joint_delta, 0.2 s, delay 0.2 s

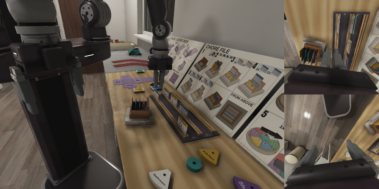R joints -11 14 12 134 0 20 11, 323 -137 979, 0 0 -100, 0 100 0, 94. L joints 18 7 59 97 3 18 -66, 336 274 882, -1 -2 -100, 72 69 -2, 13. Torso joints 740. Base. Camera 665 -261 1140, -55 71 -44, 79 62 0

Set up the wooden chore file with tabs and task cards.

R500500500500498500502500 L632570483433465510470500 B500500500
